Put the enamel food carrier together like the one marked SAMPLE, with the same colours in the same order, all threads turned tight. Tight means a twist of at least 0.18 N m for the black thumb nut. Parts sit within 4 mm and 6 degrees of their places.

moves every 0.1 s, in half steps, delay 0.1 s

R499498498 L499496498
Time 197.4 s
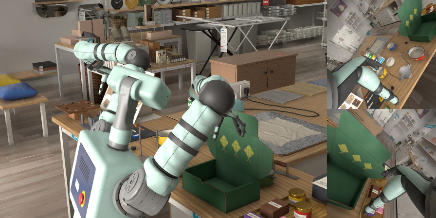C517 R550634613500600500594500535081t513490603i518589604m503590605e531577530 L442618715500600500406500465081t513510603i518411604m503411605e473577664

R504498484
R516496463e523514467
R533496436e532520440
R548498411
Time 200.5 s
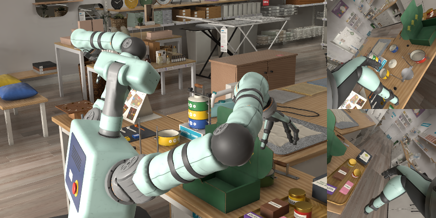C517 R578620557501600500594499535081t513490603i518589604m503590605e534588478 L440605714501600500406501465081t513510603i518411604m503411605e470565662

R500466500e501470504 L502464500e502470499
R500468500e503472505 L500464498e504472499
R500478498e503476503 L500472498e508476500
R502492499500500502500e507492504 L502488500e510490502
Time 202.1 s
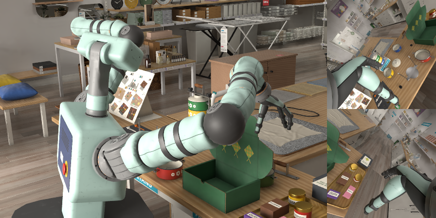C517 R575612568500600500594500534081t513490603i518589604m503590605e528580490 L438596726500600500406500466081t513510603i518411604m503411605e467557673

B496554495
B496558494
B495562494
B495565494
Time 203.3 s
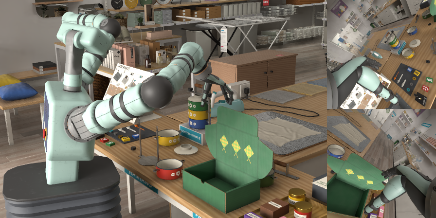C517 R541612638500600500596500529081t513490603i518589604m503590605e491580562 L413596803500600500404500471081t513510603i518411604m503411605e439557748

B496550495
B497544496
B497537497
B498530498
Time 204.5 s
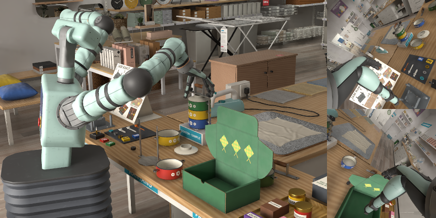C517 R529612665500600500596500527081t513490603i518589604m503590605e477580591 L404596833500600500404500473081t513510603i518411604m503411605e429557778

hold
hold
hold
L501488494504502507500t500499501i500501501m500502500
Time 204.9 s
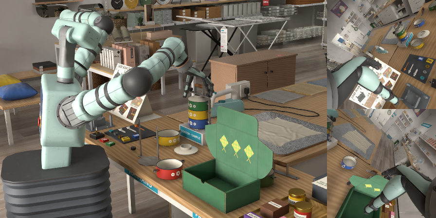C517 R528611666500600500596500527081t513490603i518589604m503590605e477580591 L404596834500600500404500473081t513510603i518411604m503411605e429557778

L502480490508504518500t500493501i500507501m500507500
L505472487511506528500t500489501i500512501m500512500
L508466485515508537500t500486501i500510500m500512500
L509460482518508544500t500487500i500506499m500512500
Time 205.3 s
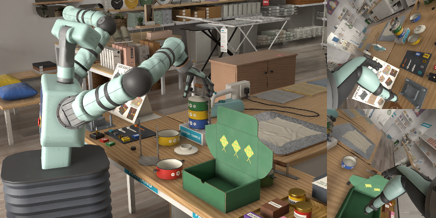C517 R528611666500600500596500527081t513490603i518589604m503590605e477580591 L404593832487599506404489475074t513504604i518418607m503417605e434558775

L509456480519508546500t500488500i500507499m500512500
L509456482521510547500t500488500i500510500m500512500
L509458482521510547500t500487500i500511500m500512500
L509460482519510548500t500489500i500511500m500512500
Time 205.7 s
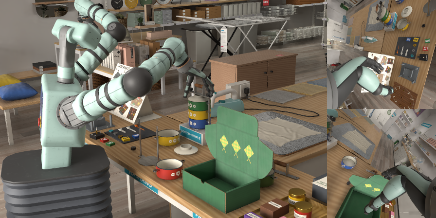C517 R529612666500600500596500527081t513490603i518589604m503590605e477580591 L406583829455587522411460478047t513489605i518429606m504432605e445565767

L506460483519510548500t500491500i500512500m500505500
L506460483521510547500t500497500i500506500m500505500
L506462483521510547500t500497500i500506500m500504500
L504462483519508548500t501492498i500506498m500505499
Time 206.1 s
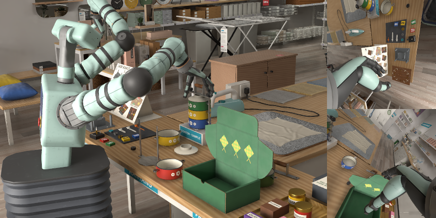C517 R529612666500600500596500527081t513490603i518589604m503590605e477580591 L407574826430560538429434475024t513479605i518442606m504441605e454575761

L504462483519508548500t500498500i500502500m500502500
L504462483521510549500
L504462484521510547500
L504462484519508546500
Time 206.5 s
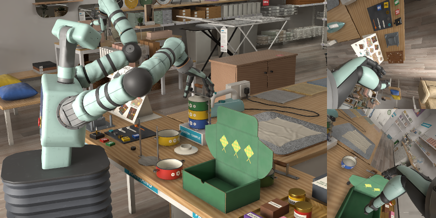C517 R529612666500600500596500527081t513490603i518589604m503590605e477580591 L409565822417524551456416468018t513475604i518445605m504445605e461587757

L502462484519508548500
L502462486521510549500
L502462486521510549500e510574517
L500462485521508547500e504568524
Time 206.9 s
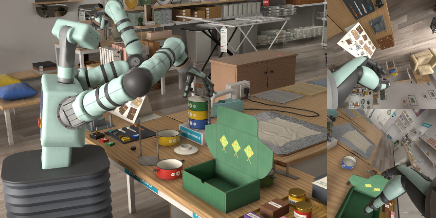C517 R529612665500600500596500527081t513490603i518589604m503590605e477580591 L410555819420485558485411456019t513476605i518445606m504445605e465600755

L499462487521508547500e503562513
L499462487521510549500
L498462485519510548500
L498464485520508544500
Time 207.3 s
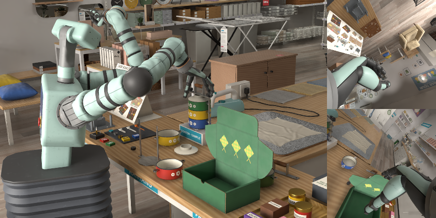C517 R529612666500600500596500527081t513490603i518589604m503590605e477580591 L411546816437449558513419443019t513476605i518445606m504445605e466613759

L499468489519506540500
L498474493513506530500
L495482495509504521500
L497490497505502512500
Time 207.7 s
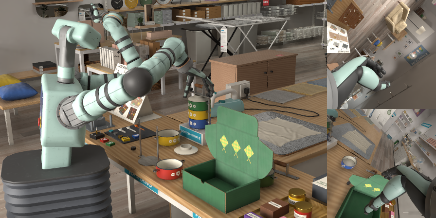C517 R529612665500600500596500527081t513490603i518589604m503590605e477580591 L412538813459426553531434432019t513476605i518445606m504445605e465619760

hold
hold
hold
L496498501
L493496502
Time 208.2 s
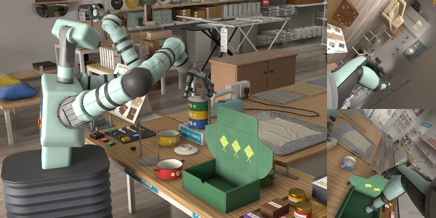C517 R529612665500600500596500527081t513490603i518589604m503590605e477580591 L412537812463423552534437430019t513476605i518445606m504445605e465620760

L491496502
hold
hold
hold
L496496501502498500500
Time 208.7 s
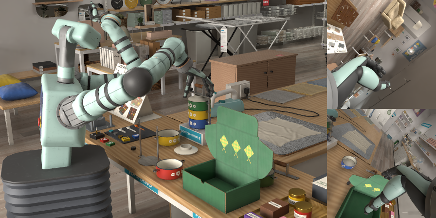C517 R529612665500600500596500527081t513490603i518589604m503590605e477580591 L412537813463423552534437430019t513476605i518445606m504445605e465620760

L489490501503494503500
L481480503509488506500
L472470503516478510500
L465460499521470514500
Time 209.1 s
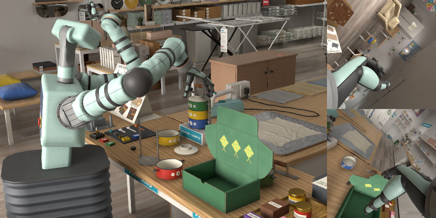C517 R529612665500600500596500527081t513490603i518589604m503590605e477580591 L409534812463419545541442430019t513476605i518445606m504445605e464620764

L462450496526464519500e467512580
L463440491533460525500e454514591
L468430481537456532500e436514605
L476424471542452540500e418510611
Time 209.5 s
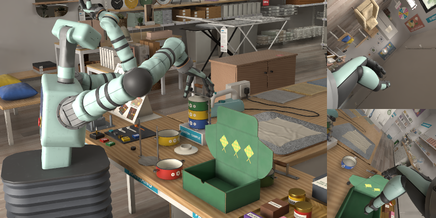C517 R529612666500600500596500527081t513490603i518589604m503590605e477580591 L402521810468406515569466436019t513476605i518445606m504445605e457622782

L489420464544450546500e399504611
L520424455547452559500e380500606
L593446441551462583500e360518596
L675492437551474608500e350528579
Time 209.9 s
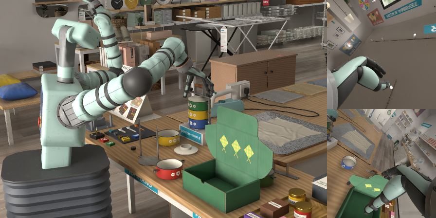C517 R528611666500600500596500527081t513490603i518589604m503590605e477580591 L406505800510403477591518462019t513476605i518445606m504445605e435621806

L722546445545484623500e349518558
L722596462534492624500e355504541
L681632472524500616500e372496525
L634652470517506603500e394490512
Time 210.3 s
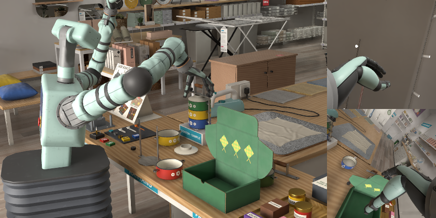C517 R529612666500600500596500527081t513490603i518589604m503590605e477580591 L454520789579457457542590487019t513476605i518445606m504445605e404625819

L599660468511508594500e410480504
L575660465509510587500e426472500
L554654466506512580500e441468497
L533640467504512571500e453470496
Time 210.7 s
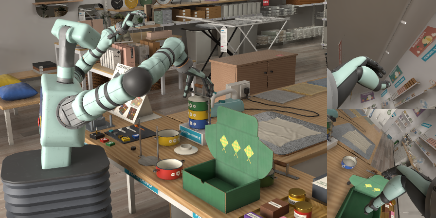C517 R528611666500600500596500527081t513490603i518589604m503590605e477580591 L476558783584519450475596494019t513476605i518445606m504445605e384622821

L516620469505512561500e468468496
L505596474502510550500e478474496
Re501496504 L497568481501508535500e484478496
L495542488502504523500
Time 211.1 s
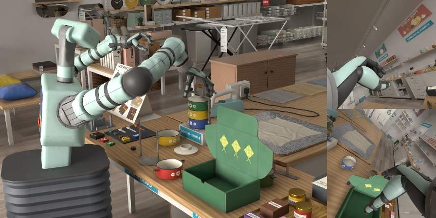C517 R529611666500600500596500527081t513490603i518589604m503590605e477579591 L479584777565552444437577499019t513476605i518445606m504445605e375616820

L498516493501502511500
hold
hold
hold
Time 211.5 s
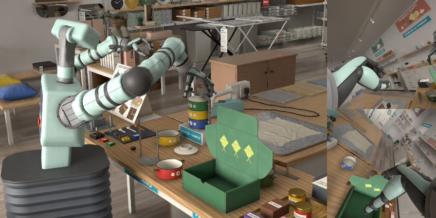C517 R529612666500600500596500527081t513490603i518589604m503590605e477579591 L479588776560557443431573500019t513476605i518445606m504445605e374614819

L496496499
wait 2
L500500500500500502500
L507508506499498504500e510508502
L515518512497498505500e519518505
